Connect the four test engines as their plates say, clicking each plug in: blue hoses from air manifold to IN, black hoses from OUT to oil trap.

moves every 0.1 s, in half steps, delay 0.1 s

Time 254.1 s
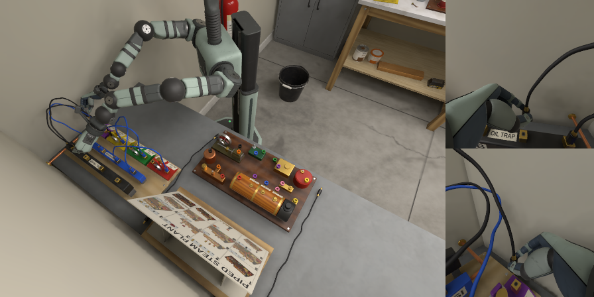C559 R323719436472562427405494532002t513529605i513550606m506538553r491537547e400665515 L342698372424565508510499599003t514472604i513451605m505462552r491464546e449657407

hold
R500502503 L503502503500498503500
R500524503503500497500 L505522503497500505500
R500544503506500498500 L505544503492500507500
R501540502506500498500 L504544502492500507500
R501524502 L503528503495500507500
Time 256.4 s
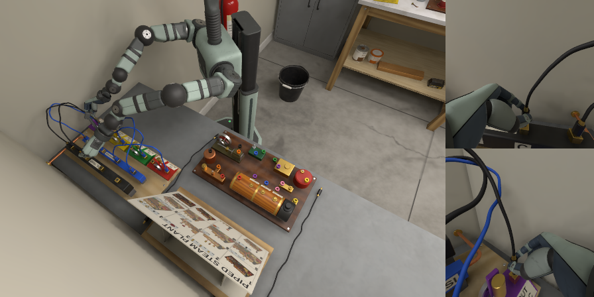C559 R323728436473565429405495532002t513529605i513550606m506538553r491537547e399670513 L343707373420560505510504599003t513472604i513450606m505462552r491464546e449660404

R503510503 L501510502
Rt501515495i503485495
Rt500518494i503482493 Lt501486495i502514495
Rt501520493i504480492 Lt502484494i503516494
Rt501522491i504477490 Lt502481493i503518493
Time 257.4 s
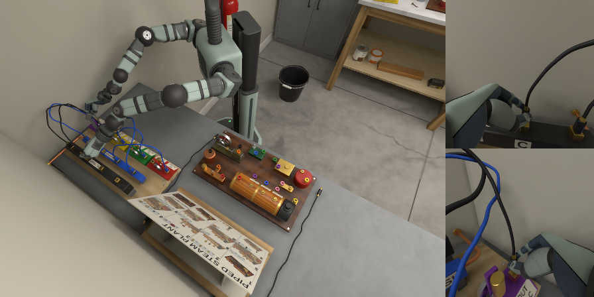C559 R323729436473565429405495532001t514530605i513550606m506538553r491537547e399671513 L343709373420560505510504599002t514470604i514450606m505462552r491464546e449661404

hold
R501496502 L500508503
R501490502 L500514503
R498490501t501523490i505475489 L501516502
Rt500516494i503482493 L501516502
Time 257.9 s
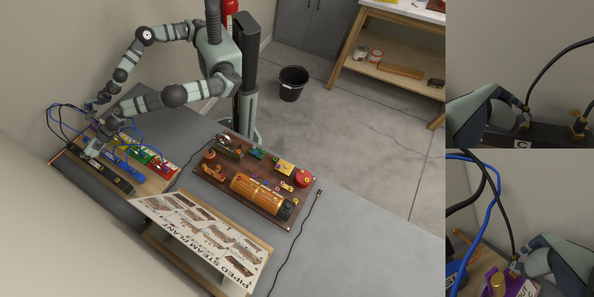C559 R323728436473565429405495531001t513530605i513550606m506538553r491537547e399671513 L343710373420560505510505599002t514470603i513450606m505462552r491464546e449661404

R503498503t501513496i503485495 L503508503500500497500
R503498503 L503500503
L500498503t500478490
R503496503
hold
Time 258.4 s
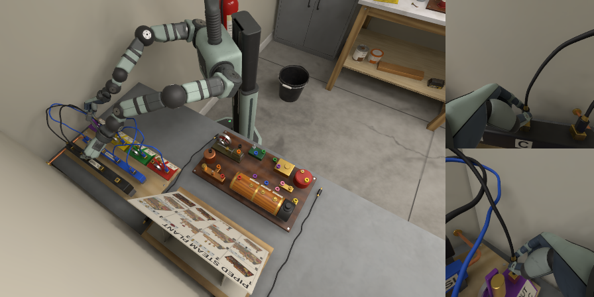C559 R323728436473565429405495531002t511529605i515550606m506538553r491537547e399670513 L343710372421560505509504599001t515470603i513450606m505462552r491464546e449661404

R503498503
hold
Rt504515495i501486495
hold
R501502502
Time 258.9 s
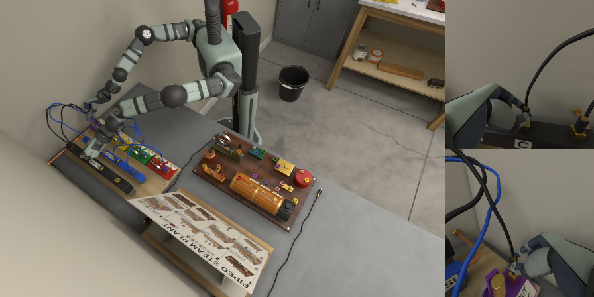C559 R323727436473565429405495532002t511529605i514550606m506538553r491537547e399670513 L343710372421561505509504599001t515470603i513450606m505462552r491464546e448661404

hold
hold
Lt500478491
hold
Lt499488496i502514495
R504496502 L503498503t501500500i500499500
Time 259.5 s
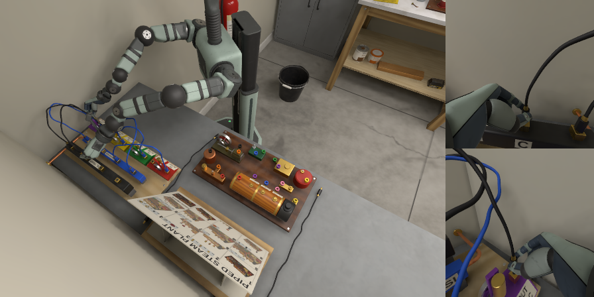C559 R323728436473565429405495531002t512529605i514550606m506538553r491537547e399671513 L343710372421561505509504599002t514470604i513450606m505462552r491464546e448661404

R504502502 L503492503
R504510502 L503484503t500500499
R503512503 L501476502t500500499i500500499
L501476502t500501500
R504502505t504516494 L503484503t500504500i499496500
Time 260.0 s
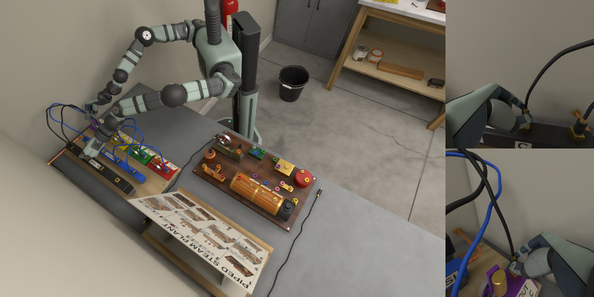C559 R323729435473565429405495532002t512529605i514550606m506538553r491537547e399671512 L343708372421561505510504599005t514472603i513448606m505462552r491464546e449660404

Rt504515495i501487496 Lm500501504r500501504
Rt504516494i502485495 Lt499503501i500497500
Rt503518493i502482493 L501498502t499502501m500501507r500501504
Rt503520492i503479491 Lt499501501m500500504r500501505
Rt504522491i504477490
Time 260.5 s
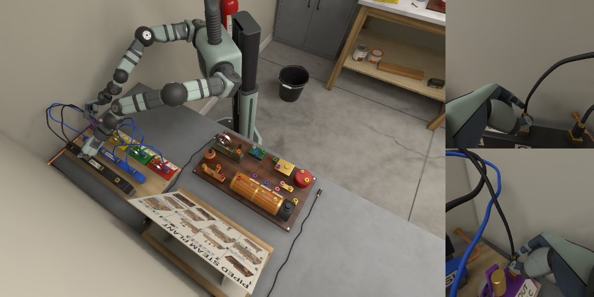C559 R323729436473565429405495532002t513530605i514551606m506538553r491537547e399671513 L343706372421561505510504599010t514476604i513444605m505464557r491465550e449659404

Rt504524489i505475489 Lt499500500m500500502r500501504
R503502503t504527487i505473487 Lm500500502
R501508502 L501498502
R501516502 L498500501m500500502
R503520503t503526488
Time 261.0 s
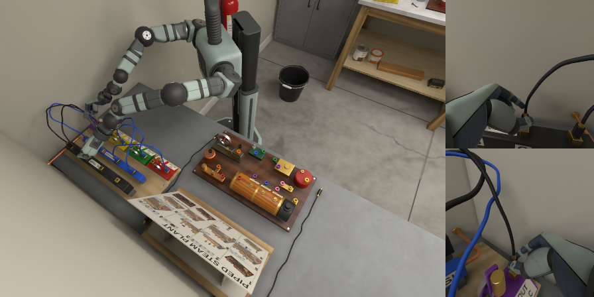C559 R323730436473565429405495532001t514530605i513550606m506538553r491537547e399672513 L343706372421561505510504599010t513477605i513444605m505464561r492466555e449659404

R504520502 L498502501
R503512500 L501500502
R503500500
R504498502
hold
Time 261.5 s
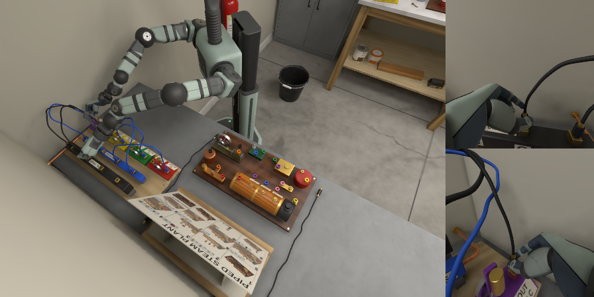C559 R323731436473565429405495532001t515531605i514550606m506538553r491537547e399672512 L343706372421561505510504599010t513477605i513444605m505464562r492466555e449660405

hold
R503498503t501520492i503479491
R500496503499500498500t500507498i501492498
R500488503493500495500t500499500i499500500 L503498503
R500480503489502493500i498501500
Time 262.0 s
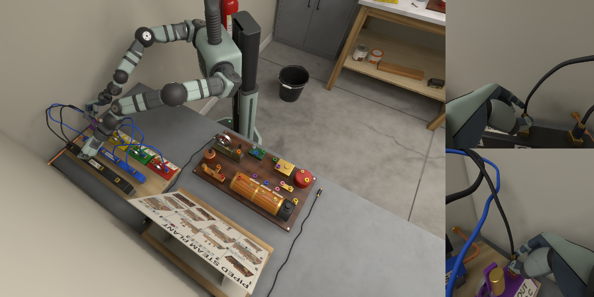C559 R323731436473565429405495532002t514530605i516551607m506538553r491537547e399672513 L343706372421561505510504599010t513477605i513444605m505464562r492466555e449660405

R501476504490502495500t501500500
R504482505t501500499i500501499
R503490503t500498499i499502499m500500502r500499502
Rt499494500i499505499m500499504r500498505
Rr501498505
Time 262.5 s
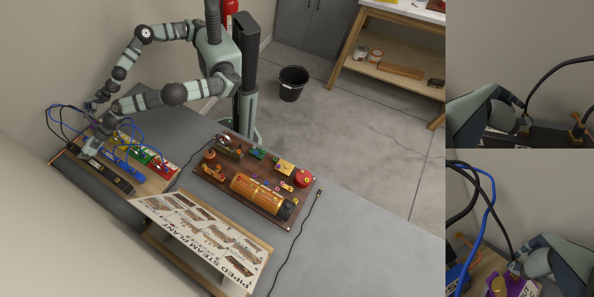C559 R323727436475562426405501533004t514528604i513552606m506538553r491536547e398670515 L343706372421561505510504599010t513477605i513444605m505464562r492466555e449660404

Ri500502500m500499506r501499505
Rt499502500i500497500m499500506r500499504 Lt500498500i500501500
R503498503t499506500i500495500 L504496505t500495500i500505500
R501498502i500494500 L504494505t500495500
Rt500505500i501494500m500500501r500500501 Lt500495500i500505500
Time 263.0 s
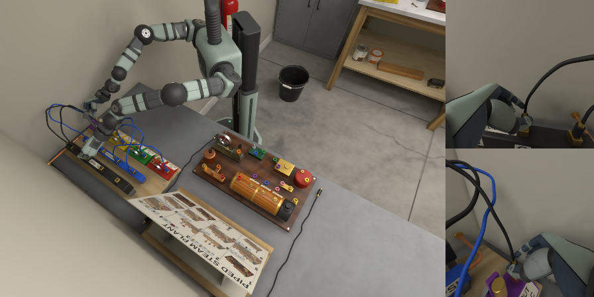C559 R323727436475562426405501532007t513526605i513554606m505536561r491534555e398670515 L343706372421561505510504599008t513475605i513446605m505464562r492466555e449659405

Rt500505500i501494500 Lt500495500i501505500
R503500503t500505500i501494500 Lt500495500i501505500
Rt500505500i500495500 L503500503t500495500i501505500
R503504503t501506498i501493498 L501502504t500495500i500506500
R503508503t501514495i502485494m500500498r500500498 L500508503t500495498i500505498
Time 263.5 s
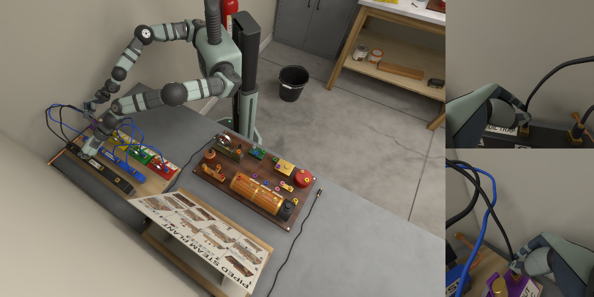C559 R323727436475562426405500533000t513531605i514548607m505536562r491534556e398670514 L343706372421561505510504599000t513469605i514452606m505464562r492466555e449659404

R501514502t502521492i504478491m500500497 L498514504t501489496i502512496m500500498r500500498
R500522500t502522491i504478490r500500497 L498522501t501483493i503517493m500500497
R500528500m500500497 L497528500t502479492i504521491r500500497
R500534500m500500497r500500498 L497534500i503521491m500500497
R500534500r500500498 Lm500500497r500500498
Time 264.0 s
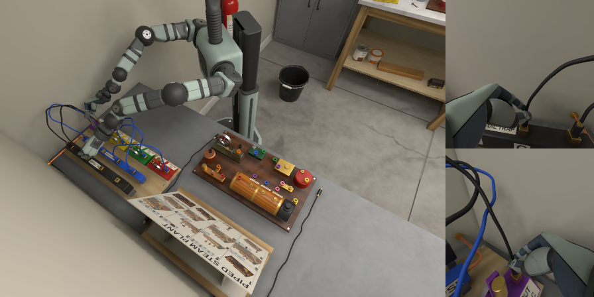C559 R323728436474561425406500533000t514532605i514546606m505536559r491534553e398672514 L343706373420559505509505599000t514468605i515454606m505464560r492466553e448661405

Rm500500497r500500498 L496532498r500500498
Lt501479491m500500497r500500498
Rm500500498r500501498
Lm500500498r500500498
Rm500501498r500501498 L497526500
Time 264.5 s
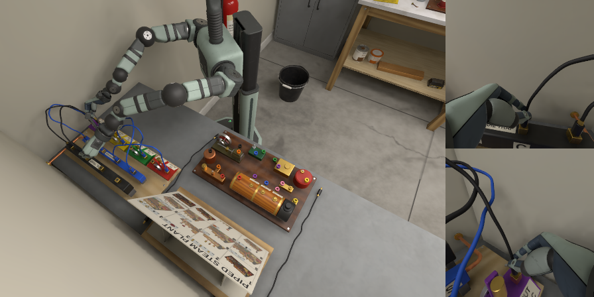C559 R322728436473560425406499533000t514532605i515546606m505537555r491534550e398673513 L343708373419559505509505599000t514468605i514454606m505464555r492466550e448662405

R502530499 L500534500m500499498r500499498
R500532497 L502544499
Rr500501499 L502550499e497522490
L499550498
L497546500r500499499
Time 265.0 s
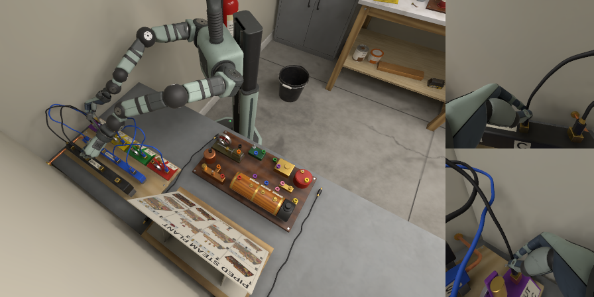C559 R322728436473560425406499533000t514532605i515546606m505538553r491535548e398674513 L343709373418558504509506599000t517467605i514453606m505463553r492465548e448663404

R502536496
R504544499 L494538500
R510552502 L490528498
R510554505 L489520496
R508552503 L488512495
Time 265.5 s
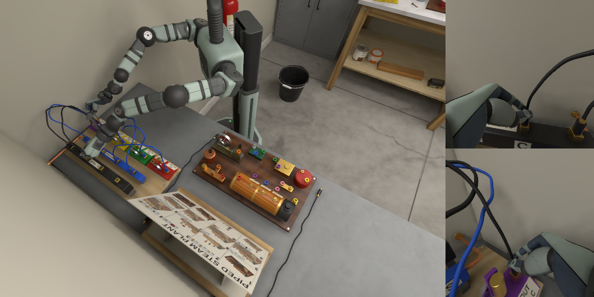C559 R323730437473560424406499533000t515533605i515546606m505538553r491536547e398674514 L343709373419559504509505599000t517467605i514453606m505463553r492465547e448663404

R508548501 L489512496
R510544499
R507534499 L493510498
R506524498 L497508500
R503512497 L500506500
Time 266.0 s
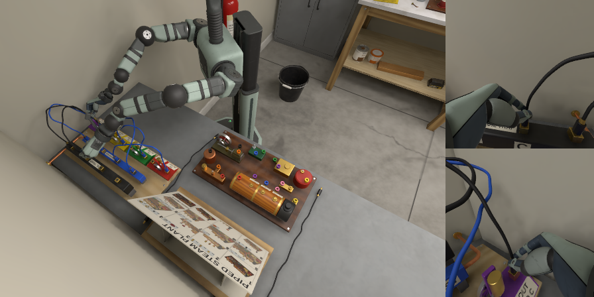C559 R323729437473560425406499533000t515533605i515547606m505538553r491536547e397673514 L343708373420560505510505599000t516467605i513454606m505463553r492465547e448663404

R500504497 L501504502
R502504499
hold
hold
hold
Rt500518493i503480492 Lt498482493i503519492
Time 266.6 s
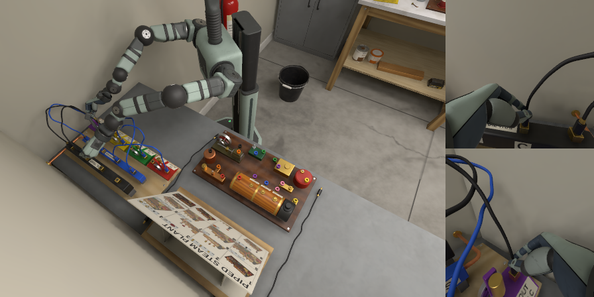C559 R323729436474562426406500533000t514533605i514547606m505538553r491536547e398672514 L343708373420560505510505599000t516467605i513453606m505463553r492465547e449661404

Rt499506497i501492496m500499504r500499503 Lt497494497i501507497m500500502r500501503
Rt498493499i499506499m500499508r500498506 L501504502t496507499i499494499m500501507r500500506
Rt499488500i499511499m500500506r500499506 Lt496512500i498489499m500500507r500501506
Rt499487500i499511499m500500503r500500505 Lt496513500i499489499m500500506r500501505
Rt499492500i499510499m500500502r500500503 Lt498511500m500500504r500501503
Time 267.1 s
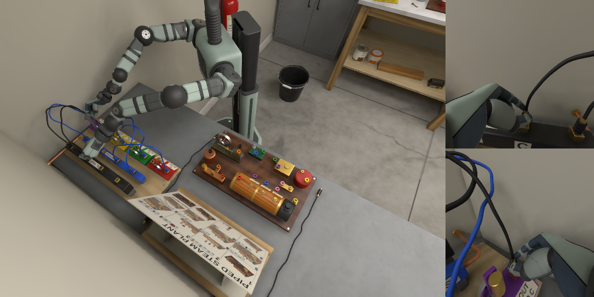C559 R323730436475562426405501533007t513526604i513554605m505537560r491534553e398672514 L343709372421561505510504599007t513475604i513447605m506463559r492465553e449661404

R503496503t500497500i500503500m500500502 Lt500503500i500497500m500500502
Ri500500501 Lt500499500
R501496504t500501500i500498501m500500501 L504498505i500501500
R502496506t500501500m500500501 L505496503
R509490511 L512488505
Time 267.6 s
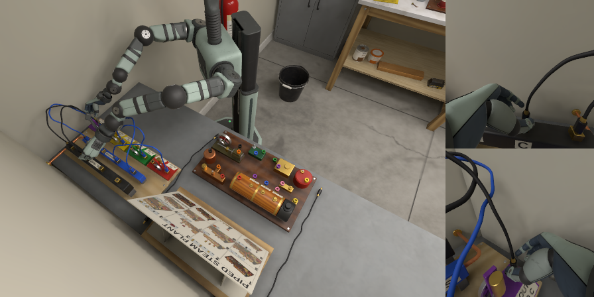C559 R323730436475562426405501533014t513521604i513559606m505536562r491534555e398671515 L343709373421561505510504599015t512479604i513442605m506463562r492466555e449661403

R516480518 L519478507
R521470527 L530466511
R526466533 L540452513
R532462531 L543440513
R536462530 L543426513
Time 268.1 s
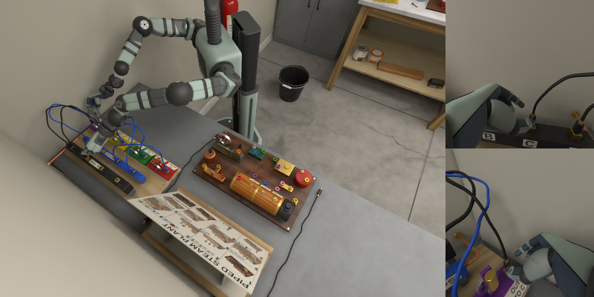C559 R328723442475562426405500533014t513521604i513558606m505536562r491534555e398663520 L350700374421561505509504599014t512479604i513442605m506463562r492466555e455655401

R538462528 L546414513
R539464527 L547406515
R538466526 L544408515
R535470523 L537416513
R527476516 L529436509
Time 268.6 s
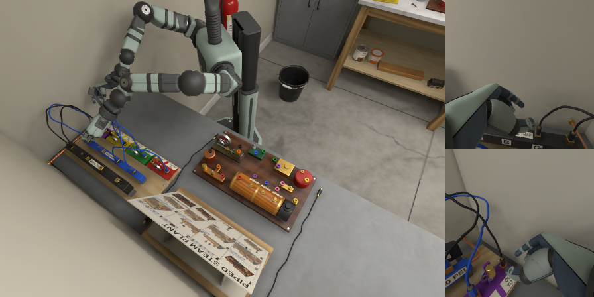C559 R338713448475562426405500532014t513521604i513558606m505536562r491534555e401652529 L362677377421560505510504599014t512479604i513442605m506463562r492466555e468644402

R516484513 L521456506
R509492508 L511476504
R505496503
hold
L503498503
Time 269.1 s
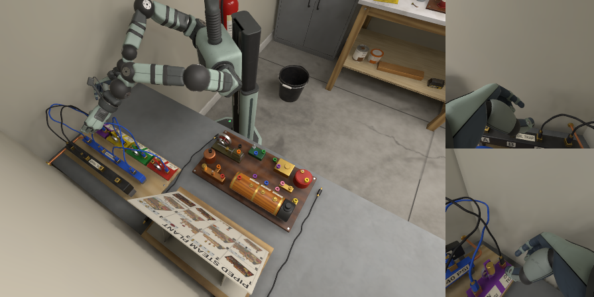C559 R341711450475562426405501533014t513521604i513558606m505536562r491534555e403648532 L365669378421561505510504599014t512479604i513442605m506463562r492466555e473640403

hold
R503496503 L503494503
R503488503e497494500 L503488503e496494498
R501476504e497482500 L501476504e495482497
R500464503e496470498 L501464502e494468500
R501454502e499462498 L501454502e494460502
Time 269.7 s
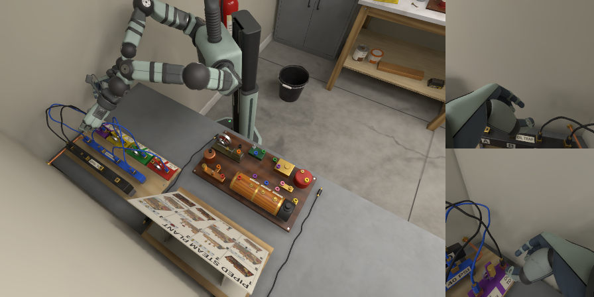C559 R341707450475562426405500532014t513521604i513558606m505536562r491534555e403645532 L366666378421561505510504599014t512479604i513442605m506463562r492466555e473638403

R503444503e502456499 L503444503e495456504
R503450503e502458499 L501450504e495458504
R503458503e497462497 L501458504e496460501
R501456502e497462497 L501456504e496458501
R500458503e497462497 L501458502e496460498
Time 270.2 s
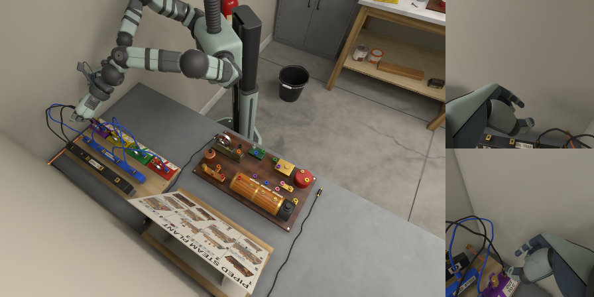C559 R341694450475562426405500532014t513521604i513558606m505536562r491534555e403634532 L366653378421561505510504599014t512479604i513442605m506463562r492466555e473626403

R500454503e499460498 L503454503e496458501
R503458503e497462497 L503458503e496460501
R503458503e497462497 L503456503e496460501
R503460503e497464497 L503460503e494462500
R501456502e499462498 L503456503e496460501
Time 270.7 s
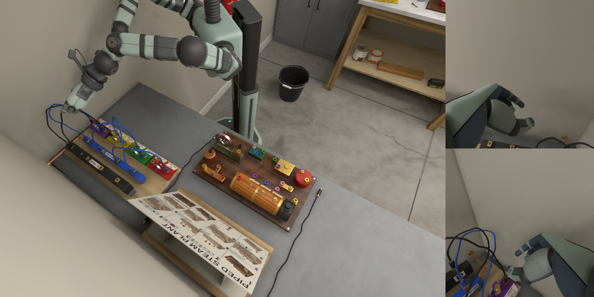C559 R341683450475562426405500532014t513521604i513558606m505536562r491534555e403622532 L366641378421561505510504599014t512479604i513442605m506463562r492466555e473614403

R501458502e497462497 L501458504e494462500
R503456503e497462497 L501456504e494460500
R503456503e499460498 L503456503e496458501
R503458503e497462497 L503458503e496460501
R503464503e496466495 L503464503e494462500
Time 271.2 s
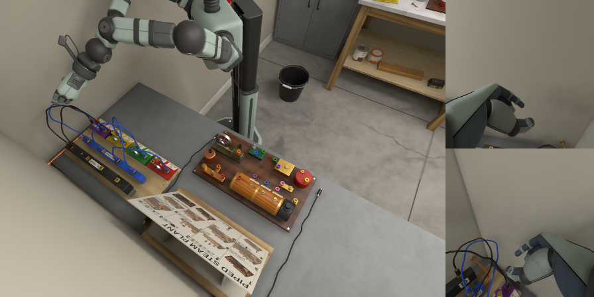C559 R341671450475562426405501532014t513521604i513558606m505536562r491534555e403611532 L366630378421561505509504599014t512479604i513442605m506463562r492466555e473603403

R503476503e493474495 L501474502e495470497
R500490503e496488495 L501488502
R500496503e497500497
hold
R503496503
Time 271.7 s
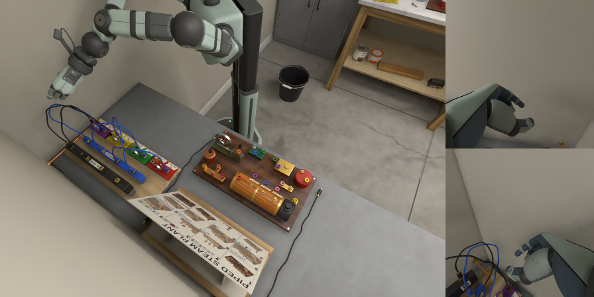C559 R341667450475562426405501532014t513521604i513558606m505536562r491534555e403604532 L366626378421561505510504599014t512479604i513442605m506463562r492466555e473596403

hold
hold
B495496507
B486487522
B475477541
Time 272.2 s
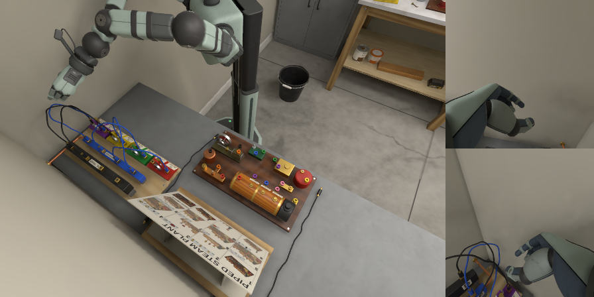C559 R342668449476562426405501531014t513521604i513558606m505536562r491534555e403604532 L367627377421561504508504600014t512479604i513442605m506463562r492466555e474596403

B467469554
B462463562
B461462563
B463464560
B470471549
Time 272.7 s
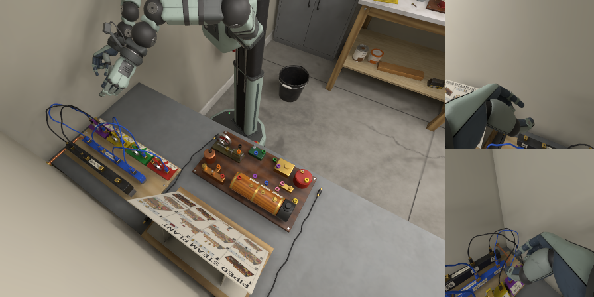C559 R369666443492562422401500510014t513521604i513558606m505536562r491534555e409604536 L410625379421560487487504599014t512479604i513442605m506463562r492466555e504596423

B480480534
B491491516
hold
hold
hold
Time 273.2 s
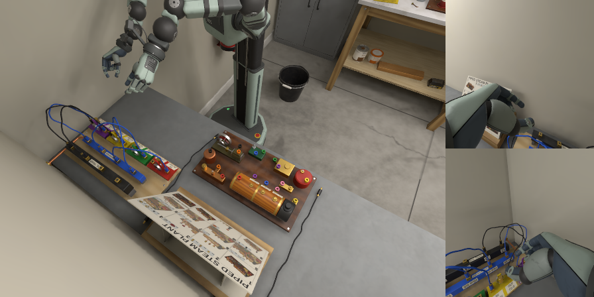C559 R377667441499562422400501502014t513521604i513558606m505536562r491534555e411605537 L423626380423561480478504598014t512479604i513442605m506463562r492466555e517597437

hold
hold
hold
hold
hold
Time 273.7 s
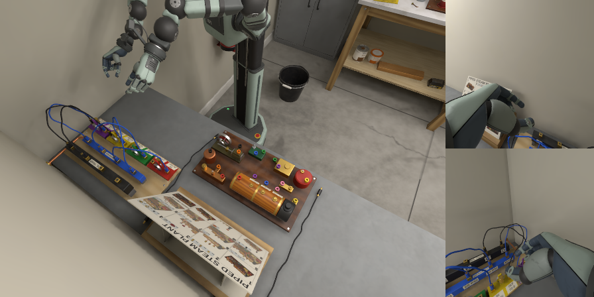C559 R378667442499562422400500502014t513521604i513558606m505536562r491534555e411604538 L424625380423560480479504598014t512479604i513442605m506463562r492466555e518596436

hold
R502502506504498502500 L504496505502500496500
R505506515507496505500 L509492511503498492500
R507514523512492508500 L516488515507496486500
R508520530518488511500 L518488518510494481500
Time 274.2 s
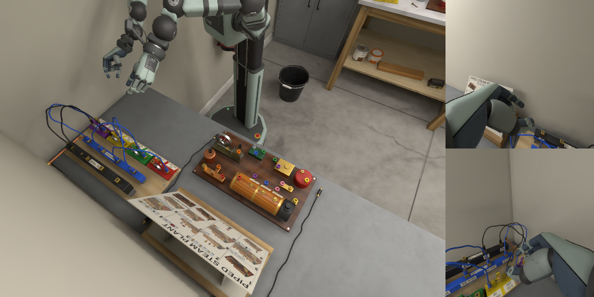C559 R378669442499565424400498500014t513521604i513558606m505536562r491534555e412604538 L425625380426564481478503597014t512479604i513442605m506463562r492466555e517596437

R507526536523486515500 L520488517512492477500
R507530536527484516500 L521488519513492473500
R509532535530484516500 L521488519516492470500
R510530533530484516500 L523488517516492470500
R510528533530482519500 L523490517516492470500e425494548
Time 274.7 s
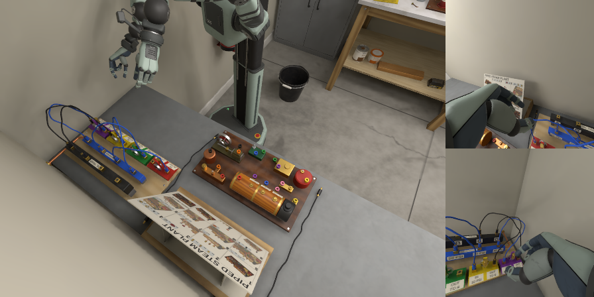C559 R381677451498581442402486484014t513521604i513558606m505536562r491534555e413602539 L431623384445582486471497596014t512479604i513442605m506463562r492466555e509591445

R510526531528482518500 L521490516516492470500e416502553
R509524529528484518500 L520496517515492471500e413516549
R508524528527484516500 L520508520513492473500e418526539
R509526526527484516500 L524528522513492473500e443520528
R511524525526486515500 L528548523513494475500e472506519
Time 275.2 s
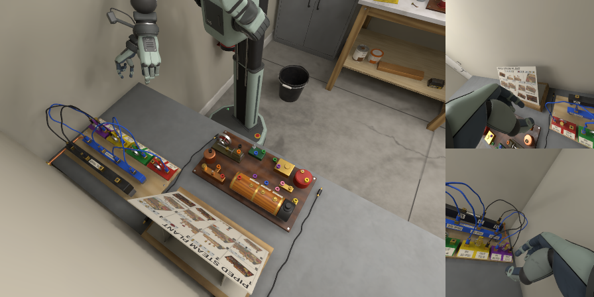C559 R383685460492593464409478464014t513521604i513558606m505536562r491534555e417600537 L437623389469595495463493592014t512479604i513442605m506463562r492466555e490592458

R511524525523486515500 L535572525512494477500e498494513
R511522525522488513500 L538588528511494480500e507492508
R511522525522488513500 L539596530511494480500e503498497
R508522525520488511500 L536598530511494480500e493508485
R508524525520488511500 L533598530512494477500
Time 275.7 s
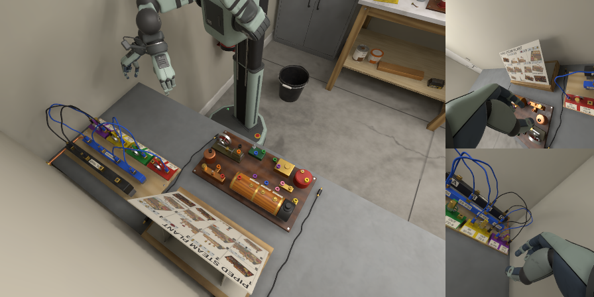C559 R385692467483597483418477448014t513521604i513558606m505536562r491534555e420599534 L446645396490599504456492589014t512479604i513442605m506463562r492466555e490591461

R508524525520488511500 L532598528510494478500
R508524525522488513500 L532598528511494480500e477524488
R509524526522488513500 L536596530511494480500
R511524528522488513500 L537594531511494480500
R509524526519488513500 L536596530511494480500
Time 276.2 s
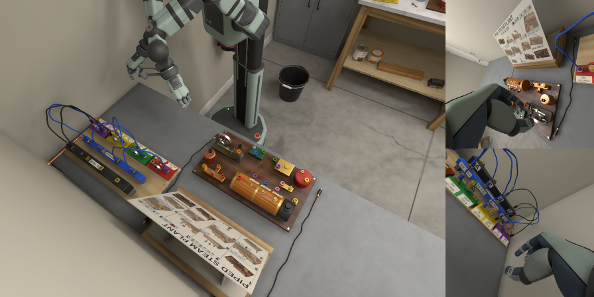C559 R386699473473596500427480435014t513521604i513558606m505536562r491534555e424600529 L455672403510598515449492586014t512479604i513442605m506463562r492466555e486595457

R511524525519488513500 L533598527510494478500
R508524525522488513500 L532600528510494478500
R509524526522488513500 L533598530511494480500
R509524526520488511500e498520483 L533596530511494480500
R509524526522488513500e485526486 L536598530511494480500
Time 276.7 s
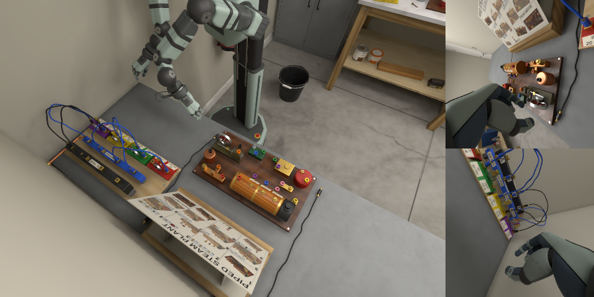C559 R388705480461591515438486423014t513521604i513558606m505536562r491534555e428603523 L465699410528593526443494582014t512479604i513442605m506463562r492466555e478608451

R509526526522488513500e481530487 L533596530511496480500
R509528526520488511500e483532486 L532596528511494480500
R510528523520488511500e483536486 L531596526510494481500
R508532519518490511500e483542483 L527588522508496482500
R506536516513492510500e490544479 L520576517508496485500
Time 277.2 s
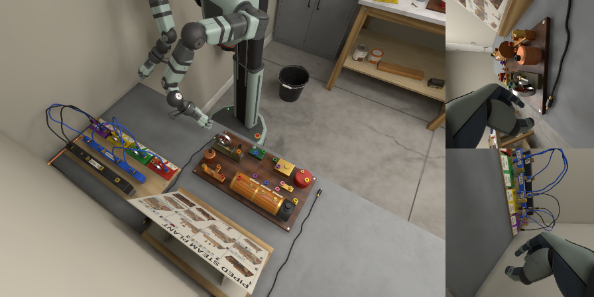C559 R390713487449582527448496415014t513521604i513558606m505536562r491534555e424610519 L474726417543582537438498578014t512479604i513442605m506463562r492466555e469630448

R505538509511492507500e487544482 L512560511507496489500
R504536507508494506500e480546489 L507548508503498492500
R501528504505498503500e485536492 L504530505502500496500
R503518503e495522494 L503516503
R503506503 L501506502500500500500
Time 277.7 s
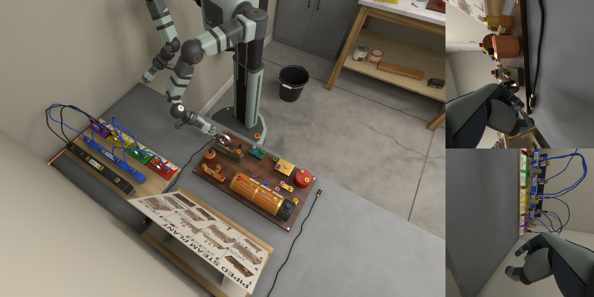C559 R390722489444577531452500412014t513521604i513558606m505536562r491534555e421621515 L476739419549577541436500577014t512479604i513442605m506463562r492466555e464649451

hold
R501498502
hold
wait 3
L504498502
hold
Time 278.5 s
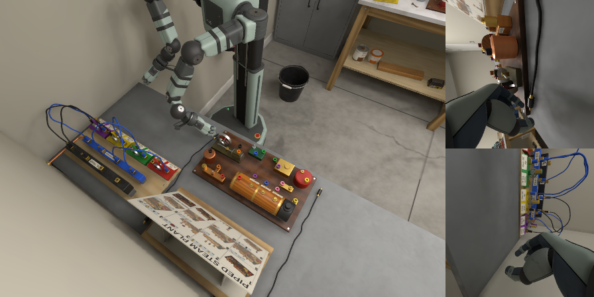C559 R391722489444577531452500412014t513521604i513558606m505536562r491534555e421622515 L476740419549577541436500577014t512479604i513442605m506463562r492466555e464650451

hold
hold
L504500502495498494500
L506502500488498489500
L506504500481498484500
L507504499479498481500
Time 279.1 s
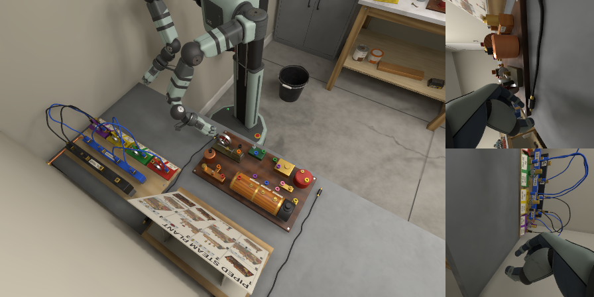C559 R391722489444577531452500412014t513521604i513558606m505536562r491534555e421622515 L476740418552576539436505576014t512479604i513442605m506463562r492466555e463654453

L508510501483498486500
L510512497489498491500
L510514497
L507516499
L503512503
